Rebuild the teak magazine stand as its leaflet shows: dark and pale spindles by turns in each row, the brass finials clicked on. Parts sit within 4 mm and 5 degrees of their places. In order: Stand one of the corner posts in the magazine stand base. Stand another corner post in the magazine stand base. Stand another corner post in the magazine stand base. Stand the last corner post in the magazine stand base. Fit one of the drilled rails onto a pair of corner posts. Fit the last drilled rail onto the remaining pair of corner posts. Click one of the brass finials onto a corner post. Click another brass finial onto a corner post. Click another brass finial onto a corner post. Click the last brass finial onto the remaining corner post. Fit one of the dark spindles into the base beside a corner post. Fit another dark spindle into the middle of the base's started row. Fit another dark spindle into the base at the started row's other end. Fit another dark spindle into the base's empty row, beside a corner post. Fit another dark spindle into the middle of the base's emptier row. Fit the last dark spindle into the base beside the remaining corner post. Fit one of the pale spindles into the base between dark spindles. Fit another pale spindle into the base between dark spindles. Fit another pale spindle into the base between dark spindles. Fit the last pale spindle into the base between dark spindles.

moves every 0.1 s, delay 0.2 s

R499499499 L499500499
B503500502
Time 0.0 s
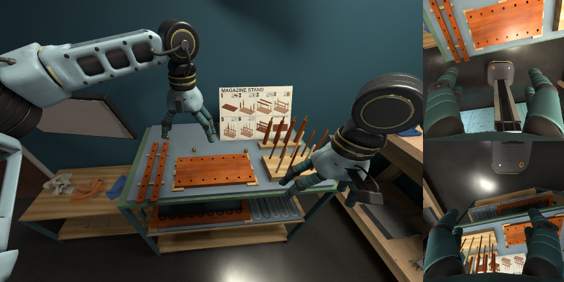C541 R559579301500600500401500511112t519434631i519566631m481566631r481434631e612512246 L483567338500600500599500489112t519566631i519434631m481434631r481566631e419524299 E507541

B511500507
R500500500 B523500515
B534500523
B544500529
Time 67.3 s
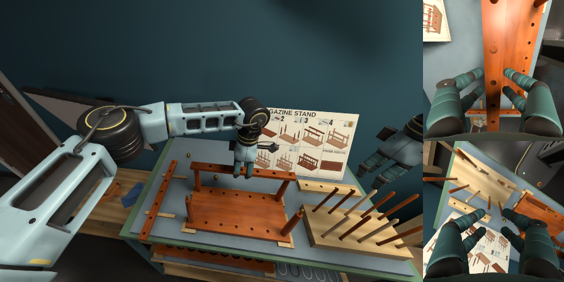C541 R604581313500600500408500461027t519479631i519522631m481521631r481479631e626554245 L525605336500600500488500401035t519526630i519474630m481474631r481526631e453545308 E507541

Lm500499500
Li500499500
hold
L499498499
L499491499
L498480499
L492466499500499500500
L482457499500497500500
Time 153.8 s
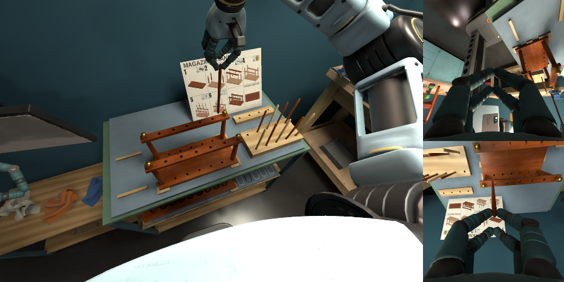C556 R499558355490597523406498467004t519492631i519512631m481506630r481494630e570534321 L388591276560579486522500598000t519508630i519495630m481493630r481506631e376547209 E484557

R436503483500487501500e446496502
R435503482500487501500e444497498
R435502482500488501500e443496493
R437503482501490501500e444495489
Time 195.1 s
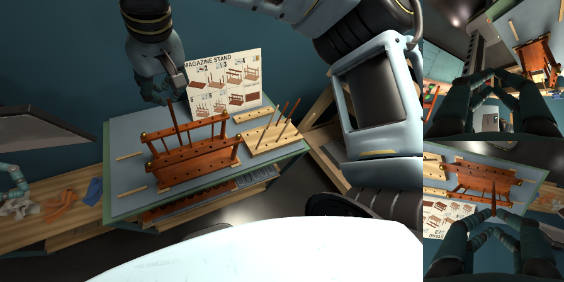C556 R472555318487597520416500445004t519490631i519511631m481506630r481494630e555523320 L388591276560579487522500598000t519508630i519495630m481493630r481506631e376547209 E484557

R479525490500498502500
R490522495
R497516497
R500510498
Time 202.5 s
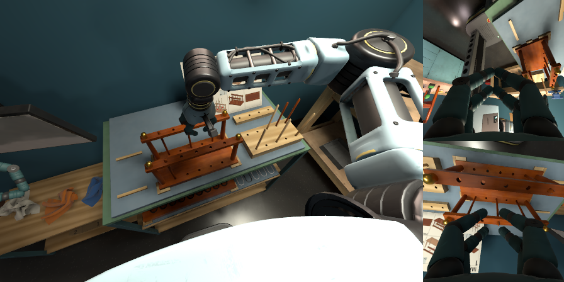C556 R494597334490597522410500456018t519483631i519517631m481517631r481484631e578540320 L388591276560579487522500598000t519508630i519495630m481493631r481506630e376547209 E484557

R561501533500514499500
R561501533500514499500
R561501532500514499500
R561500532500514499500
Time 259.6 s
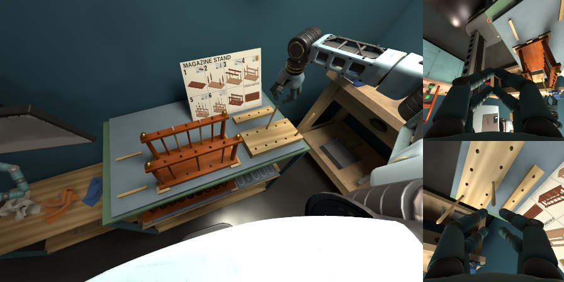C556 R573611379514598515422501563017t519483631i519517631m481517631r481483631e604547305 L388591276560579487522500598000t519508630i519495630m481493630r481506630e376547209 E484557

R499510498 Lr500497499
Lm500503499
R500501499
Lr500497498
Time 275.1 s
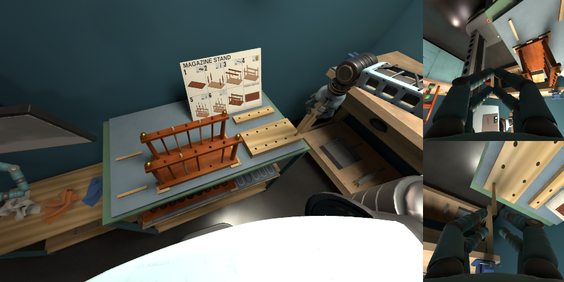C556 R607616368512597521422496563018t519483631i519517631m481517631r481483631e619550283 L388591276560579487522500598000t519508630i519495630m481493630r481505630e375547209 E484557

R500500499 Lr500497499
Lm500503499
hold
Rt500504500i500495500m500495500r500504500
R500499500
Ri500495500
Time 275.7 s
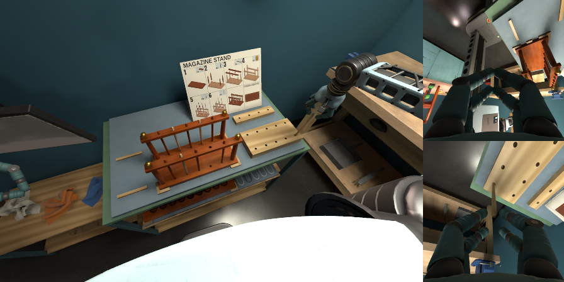C556 R607617367512597521422496563018t519483631i519517631m481517631r481483631e619550283 L388591276560579487522500598000t519508630i519495630m481492630r481506631e375547209 E484557

Rt500504500i500495500m500495500r500504500
Rt500504500i500495500m500495500r500504500
R500499499t500504500i500495500m500495500
Rt500499500i500500499m500495500r500504500
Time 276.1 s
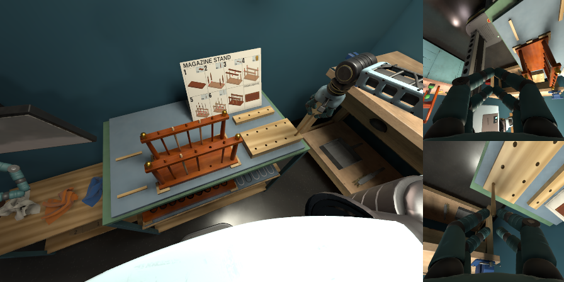C556 R607616368512597521422496563009t519487631i519512631m481512631r481487631e619550283 L388591276560579487522500598000t519508630i519495630m481492630r481506631e375547209 E484557

Ri500500499m500495500r500504500
Rr500504500
Rr500504500
Rt500502499i500497499m500497498r500502499
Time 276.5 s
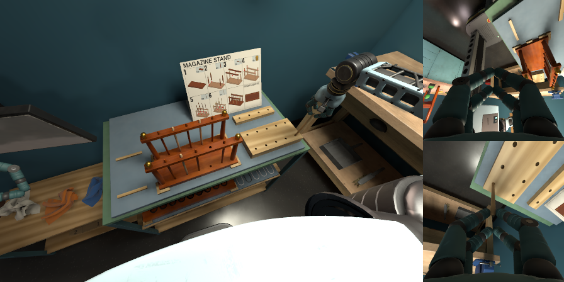C556 R607616368512597521422496563008t519487631i519511631m481506631r481492631e619550283 L388591276560579487522500598000t519508630i519495630m481492630r481506631e375547209 E484557

Rt500506498i500492497m500492496r500507497 Lm500504498
Rr500507496
Rt500501499i500497498m500499498r500501498
Rt500496500i500504500m500508500r500494500 Li500504499
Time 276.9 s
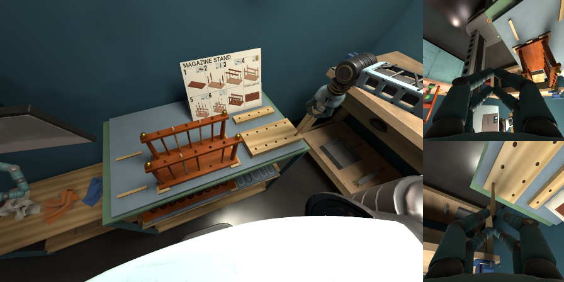C556 R607616368512597521422496563005t519489630i519510631m481505631r481493631e619550283 L388591276560579487522500598000t519508630i519495630m481493630r481506631e375547209 E484557

Rt500494501i500507501m500512501r500490501
Rt500495501i500507501m500511501
hold
Rt500499500i500502500m500503500
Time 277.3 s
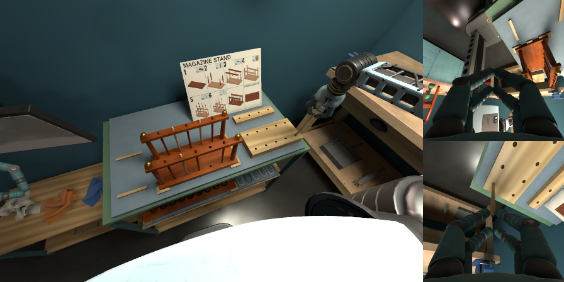C556 R607616368512597521422496563013t519485631i519514631m481512631r481487631e619550283 L388591276560579487522500598000t519508630i519495631m481493630r481506631e375547209 E484557

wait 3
R501499498
R502499498t500505500i500495500m500494500r500506500
R503499498
R502499498t500505500i500495500r500506500
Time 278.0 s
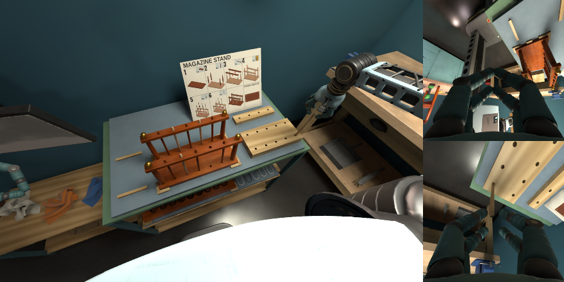C556 R607616368512597521422496563018t519483631i519517631m481517631r481483631e619550283 L388591276560579487522500598000t519508630i519495631m481493630r481506631e375547209 E484557

Rt500505500i500495500m500494500r500506500 Lr500497498
Rt500505500i500495500m500494500r500506500
Rt500501500i500499500m500494500r500506500
R500500499t500501499i500498499m500498499r500502499 Lm500503499
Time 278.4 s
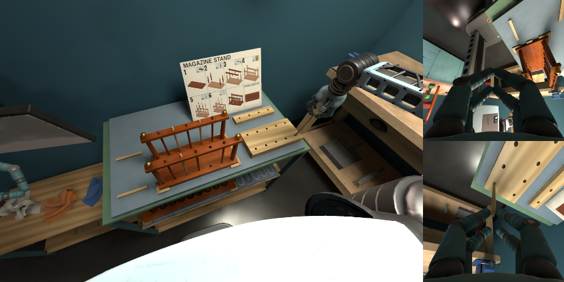C556 R607616367512597521422496563007t519489631i519512631m481510631r481490632e619550282 L388591276560579487522500598000t519508630i519495631m481493630r481506630e375547209 E484557

Rt500504498i500493497m500495497r500505497
Rt500508497i500488495m500491495r500509495
hold
hold
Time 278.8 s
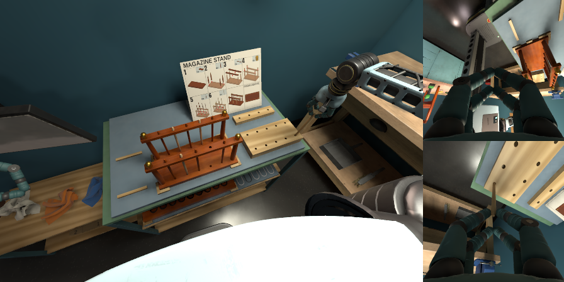C556 R607616367512597521422496563005t519489631i519511631m481507631r481493631e619550282 L388591276560579487522500598000t519508630i519495631m481493630r481506630e375547209 E484557

hold
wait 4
R500493499
R501485499
R501470498
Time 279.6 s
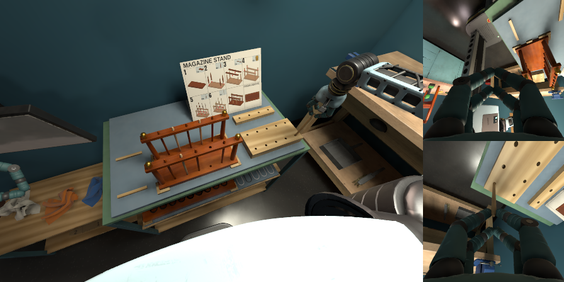C556 R607616367512597521422496563004t519490631i519511631m481506630r481494630e619550282 L388591276560579487522500598000t519508630i519495631m481493630r481506630e375547209 E484557

R500457497
R494448495500499500500
R484445492499498500500
R470451488499494500500
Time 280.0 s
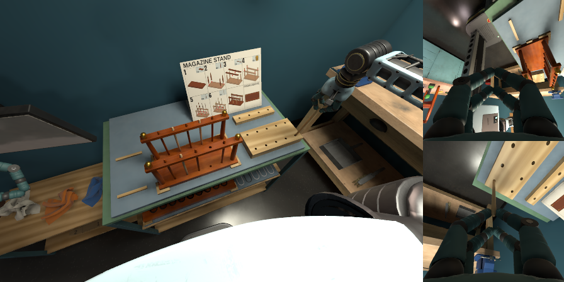C556 R607603367512597521422496562004t519490631i519511631m481506630r481494630e620549281 L388591276560579487522500598000t519508630i519495631m481493630r481506630e375547209 E484557

R457459485499489500500
R448467483500485500500
R443472481500482499500 Lr500496499
R442475480499480499500
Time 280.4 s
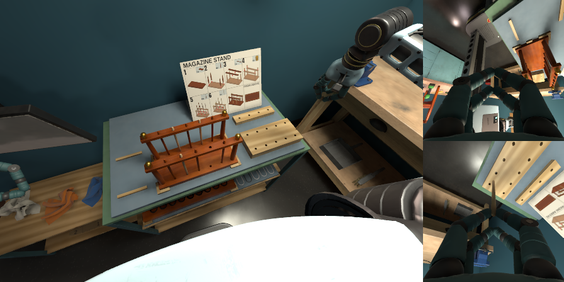C556 R595588362510597522416496554004t519490631i519511631m481506630r481494630e620547281 L388591276560579486522500598000t519508630i519495631m481493630r481506630e375547210 E484557

R442476480499479500500
R443476481499478500500 Li500503498
R444477482499477500500
R445478482499477500500
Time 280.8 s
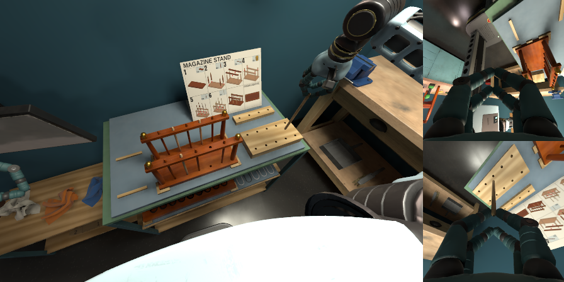C556 R575580356506597524405497532004t519490631i519511631m481506630r481494630e618546285 L388591276560579486522500598000t519508630i519495631m481492630r481506630e376547210 E484557

R446478482499477500500e487489522
R447479481500477500500e485487523 Li500503499
R447478482500477500500e483485524
R447479481500477500500e481485525
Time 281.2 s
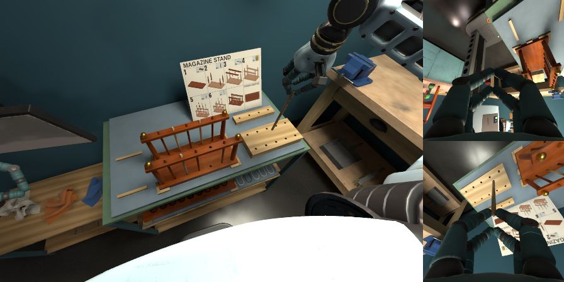C556 R556572350500597524400499506004t519490631i519511631m481506630r481494630e614543292 L388591276560579486522500598000t519508630i519495630m481492630r481506630e376547209 E484557

R447478481499477500500
R446478480499477500500
R444477480500477500500
R443477479500477501500
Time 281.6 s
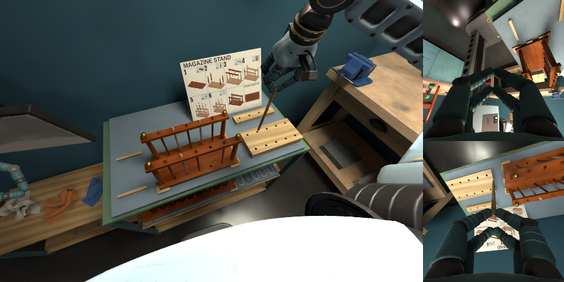C556 R538565343495597523402500479004t519490631i519511631m481506630r481494630e607537301 L388591276560579487522500598000t519508630i519495630m481492630r481506630e376547209 E484557

R442476478500478501500e463479526
R442477478500480501500e459478524
R442479478500482500500e457476521
R446487479500485500500e458483519
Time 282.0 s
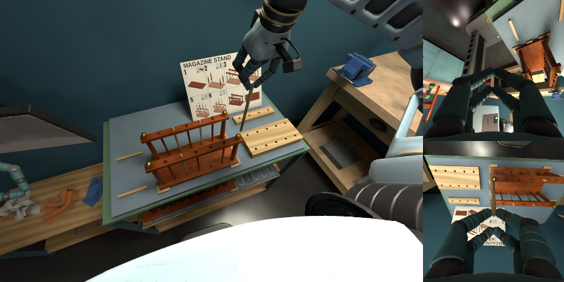C556 R518556336489597522411500455004t519490631i519511631m481506630r481494630e594531310 L388591276560579486522500598000t519508630i519495630m481492630r481506630e376547209 E484557

R451498481500488501500e462489516
R462514485500492501500e472499513
R473527489e482506510
R485530493e491509507
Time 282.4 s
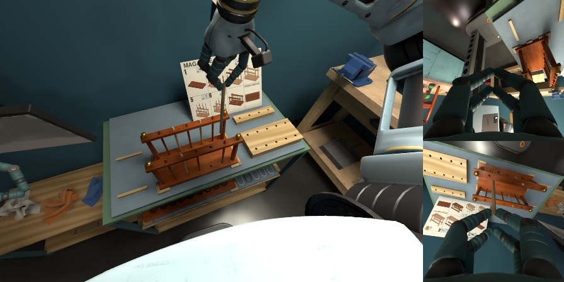C556 R501555329487597520419501442004t519490631i519511631m481506630r481494630e581526316 L388591276560579487522500598000t519508630i519495630m481492630r481506630e376547209 E484557

R494526495
R499517497
R501511498
R501506499
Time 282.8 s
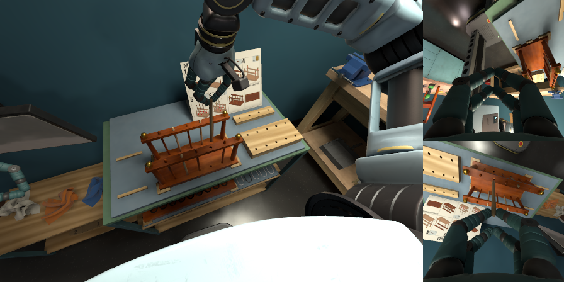C556 R497564328486597520419500441004t519490631i519511631m481506630r481494630e579528317 L388591276560579487522500598000t519508630i519495630m481492630r481506630e376547209 E484557

hold
hold
Li500504498
hold
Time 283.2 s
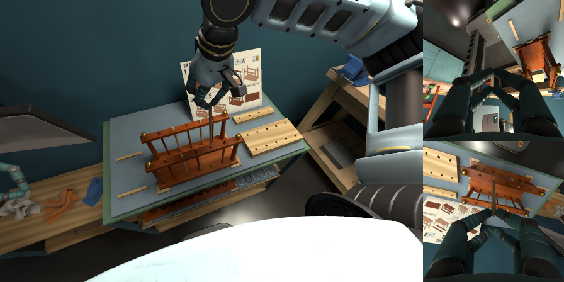C556 R497565328486597520419500441004t519490631i519511631m481506630r481494630e579529318 L388591276560579487522500598000t519508630i519495630m481492630r481506630e376547209 E484557

hold
Li500504499
hold
R502500499
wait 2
R502504500
R501509500
R501513500
R501514499
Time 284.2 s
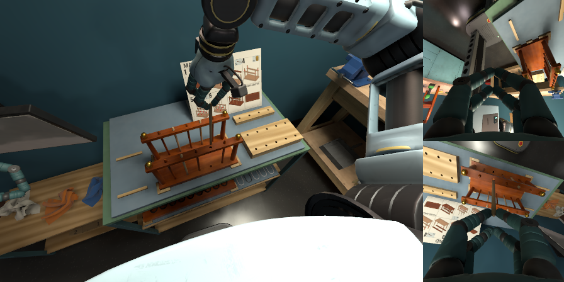C556 R497566328486597520420500441004t519490631i519511631m481506630r481494630e579529318 L388591276560579487522500598000t519508630i519495631m481492630r481506630e376547209 E484557

R502514499 Li500503498
R502515499 Lr500497498
R502520498
R502527498500500501500
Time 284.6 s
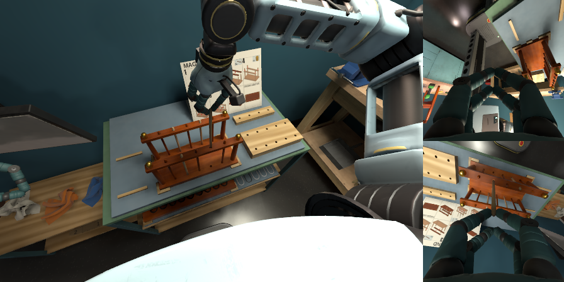C556 R497572328486597520420500441004t519490631i519511631m481506630r481494630e580532318 L388591276560579487522500598000t519508630i519495630m481492630r481506630e376547209 E484557

R502535499 Lr500497499
R502543499e504515501
R502549499
R502552499
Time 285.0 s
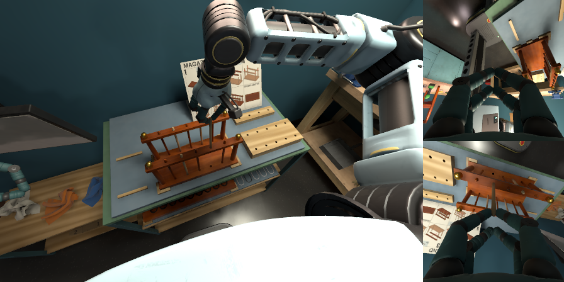C556 R497581328485597520419500441004t519490631i519511631m481506630r481494630e581536319 L388591276560579487522500598000t519508630i519495630m481493630r481506630e376547209 E484557

R501550499
R501545499
R502535499
R502524499
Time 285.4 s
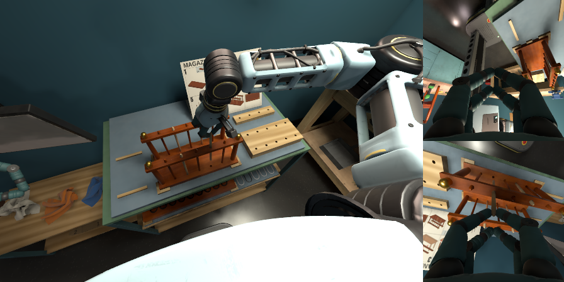C556 R497600328485597519420500441004t519490631i519511631m481506630r481494630e581543320 L388591276560579487522500598000t519508630i519495630m481493630r481506630e376547209 E484557

R502514499
R501508499
R501503499
hold
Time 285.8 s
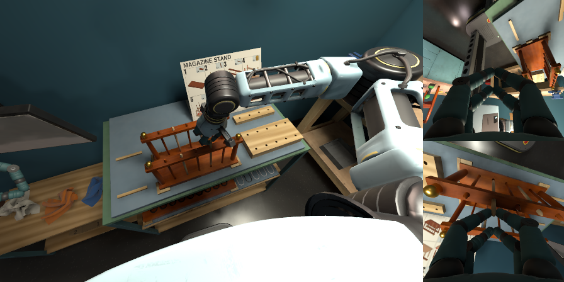C556 R497607328485597519420500441004t519490631i519511631m481506630r481494630e581546320 L388591276560579487522500598000t519508630i519495630m481493630r481506630e376547209 E484557

hold
R501503499501500500500
R501506499
R501509499 Lm500504499
R501510499 Lr500496499
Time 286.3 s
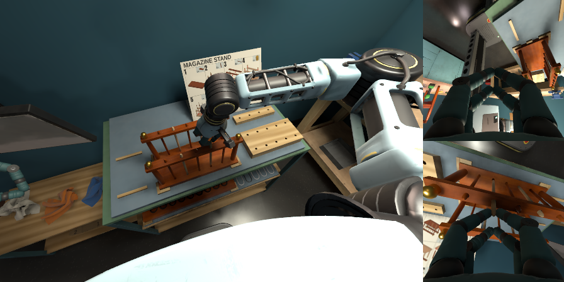C556 R497608328485597520420500441004t519490631i519511631m481506630r481494630e581547320 L388591276560579487522500598000t519508630i519495630m481493630r481506630e376547209 E484557

R501510499
R501509499
R501507499 Lm500504498r500496498
R502505499
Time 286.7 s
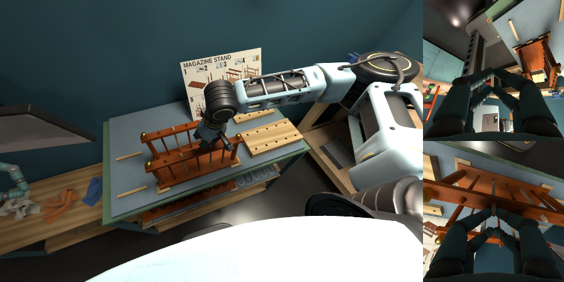C556 R497612328485597520420500441004t519490631i519511631m481506630r481494630e581549320 L388591276560579487522500598000t519508630i519495630m481493631r481506631e376547209 E484557

hold
Rt500504498i500492496m500494497r500506497
R501500499t500501499i500497499m500498499r500502499
Rt500499500i500501500m500501500r500499500
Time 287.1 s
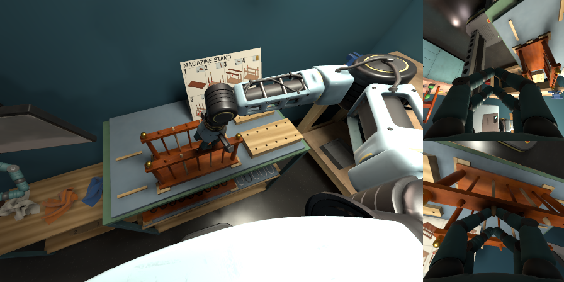C556 R497613328485597520420500441004t519490631i519511631m481506630r481494630e581549320 L388591276560579487522500598000t519508630i519495630m481493630r481506631e376547209 E484557

Rt500497500i500503500m500503500r500497500
Rt500495500i500505500m500505500r500495500
Rt500493500i500507500m500508500r500491500 Lm500503498
Rt500496500i500504500m500508501 Lr500497498
hold
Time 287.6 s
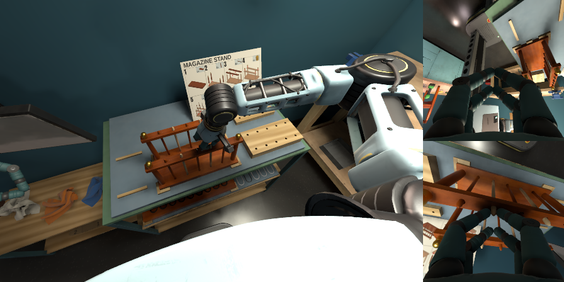C556 R497613327485597520420500441010t519487631i519513631m481509630r481491630e581549320 L388591276560579487522500598000t519508630i519495630m481493630r481506631e376547209 E484557

hold
Lr500497499
Rm500501500 Lm500503499
hold
hold
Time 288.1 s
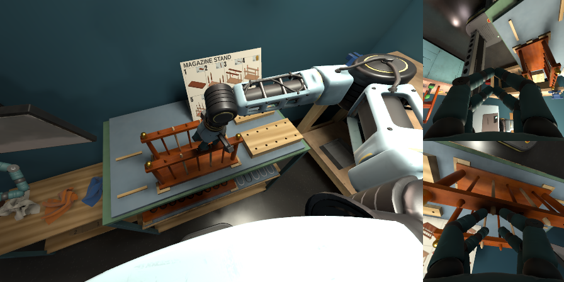C556 R497613327485597520420500441018t519483631i519517631m481517631r481484631e581549320 L388591276560579487522500598000t519508630i519495630m481492630r481506630e376547209 E484557

R501491499
R502481500e501488499
R505463500
R510450502t500494500i500506500m500506500r500493500
R523445504t500484500i500516500m500516500r500483500 Lm500504499
R536450506
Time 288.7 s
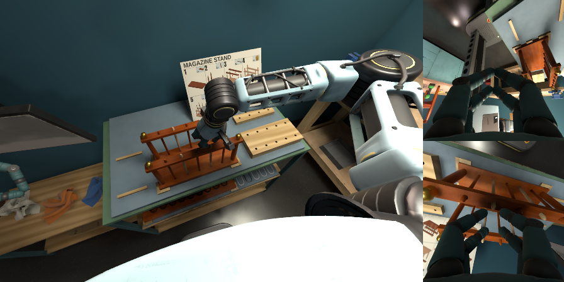C556 R497606328485597521420500441018t519483631i519517631m481517631r481483631e583544319 L388591276560579487522500598000t519508630i519495630m481492630r481506630e376547209 E484557

R551464509
R561477511r500495500
R567489512
R568495512m500501500
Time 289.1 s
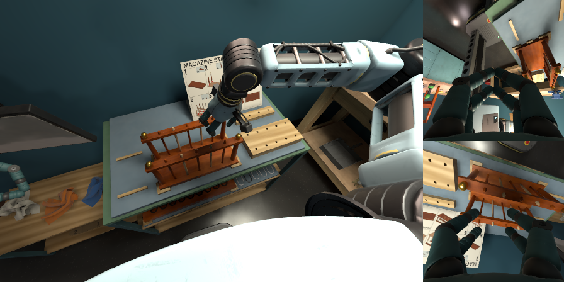C556 R510590330484597521420500441048t519468631i519532631m481532631r481468631e597541311 L388591276560579487522500598000t519508630i519495630m481493630r481506630e376547209 E484557

R568499512
R568500513
R564501512
R557503510
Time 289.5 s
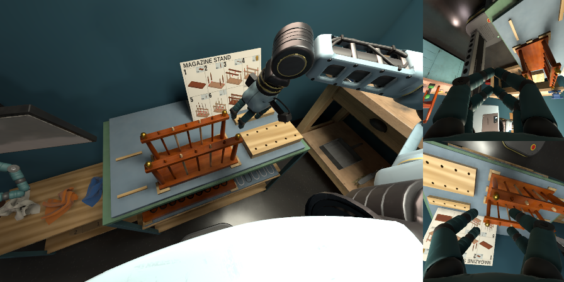C556 R532588335484597520420499440050t519467631i519533631m481533631r481467631e613545294 L388591276560579487522500598000t519508630i519495630m481493630r481506630e376547209 E484557

R541508507
R525513504
R511512501
R504509500
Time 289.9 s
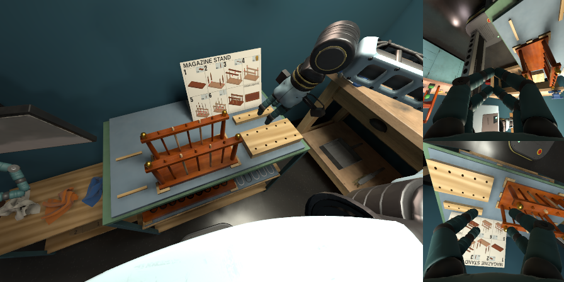C556 R549590339484597520420499440050t519467631i519533631m481533631r481467631e619547283 L388591276560579487522500598000t519508630i519495630m481493630r481506630e375547210 E484557

hold
hold
hold
hold
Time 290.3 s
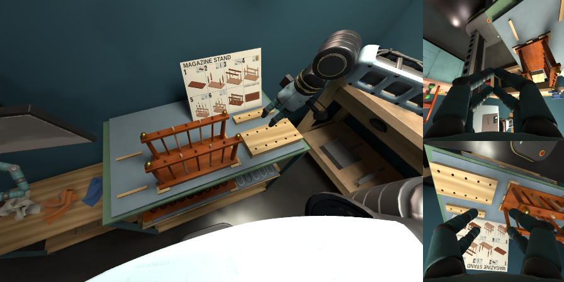C556 R551593339485597520420500441050t519467631i519533631m481533631r481467631e620548282 L388591276560579487522500598000t519508630i519495630m481493630r481506630e376547210 E484557

hold
hold
hold
hold
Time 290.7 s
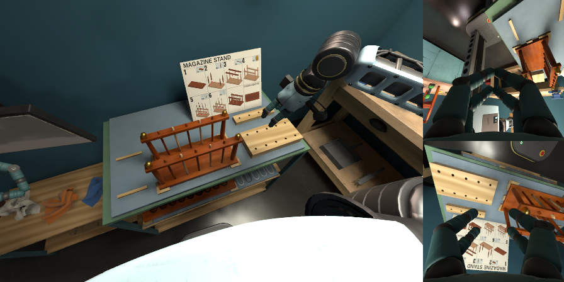C556 R551593339485597520420500441050t519467631i519533631m481533631r481467631e620548282 L388591276560579487522500598000t519508630i519495630m481493630r481506630e376547210 E484557

hold
hold
hold
hold
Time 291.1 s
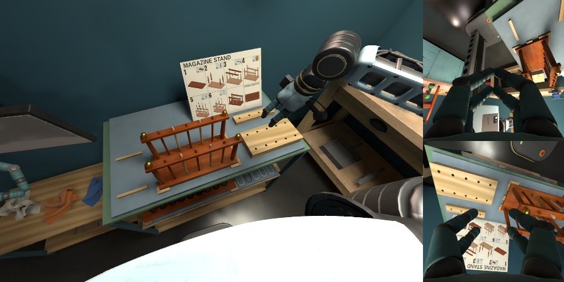C556 R551593339485597520420500441050t519467631i519533631m481533631r481467631e620548282 L388591276560579487522500598000t519508630i519495630m481493630r481506630e376547210 E484557

done
